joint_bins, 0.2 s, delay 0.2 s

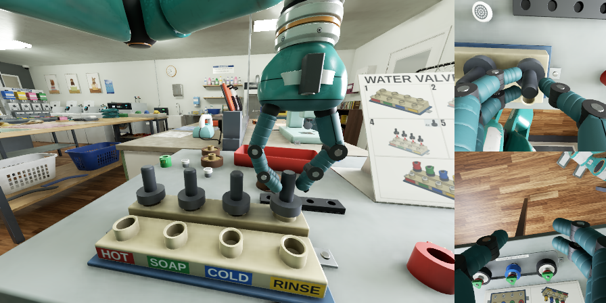R joints 101 89 -66 116 115 -101 -68, 361 -292 242, 1 0 -100, -52 86 0, 49, tips 0 -34 146, 12 33 147, -12 33 147. L joints 93 64 -73 124 -81 86 27, 355 145 98, 0 -1 -100, 60 -80 1, 18, tips 0 18 146, 12 -17 147, -12 -17 146. Torso joints 484. Base. Camera 172 68 187, 66 70 -28, 73 -68 0

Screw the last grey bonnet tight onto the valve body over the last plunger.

128 128 128 128 128 128 128 101 128 128 128 128 128 128 128 128 128 129 128 126 126 130 127 206 38 128 128 128 128 128 128 128 128 128 128 128 128 128
